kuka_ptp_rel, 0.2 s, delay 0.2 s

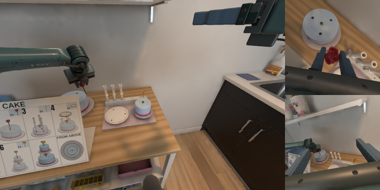R joints 71 56 -23 131 -104 58 33, 421 -130 521, 71 70 -7, 70 -71 -4, 110. L joints 117 46 -119 92 -109 79 91, 582 355 240, 41 42 -81, 71 -71 -1, 32. Torso joints 446. Base. Camera 116 6 529, 80 6 -59, 7 -100 0

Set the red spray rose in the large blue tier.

R: PTP_REL {A1 0.08, A2 -0.03, A3 -0.01, A4 0.07, A5 -0.04, A6 0.07, A7 0.10}
L: PTP_REL {A1 -4.47, A2 -2.04, A3 -0.06, A4 -9.87, A5 0.21, A6 -3.04, A7 -2.29}
L: GRIP(31.2)
